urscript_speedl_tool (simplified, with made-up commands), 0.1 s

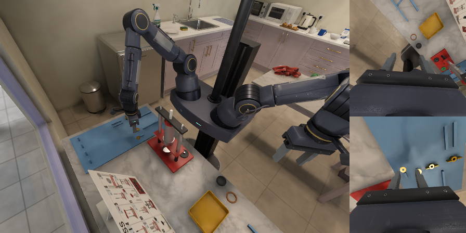R -170 685 590, 1 100 0, -41 0 91, 40. L 391 397 254, 0 100 0, -99 0 12, 63. Base. Camera 762, 7 70 72, 100 -9 0

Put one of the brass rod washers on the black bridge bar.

right: speedl(in_tool([-0.043, -0.054, 0.102, 0.00, -0.03, -0.38]), a=5)
right: rq_move(162)
left: speedl(in_tool([0.000, 0.000, 0.000, 0.00, 0.00, 0.00]), a=5)
left: rq_move(109)
set_base([0.000, 0.000, 0.00])
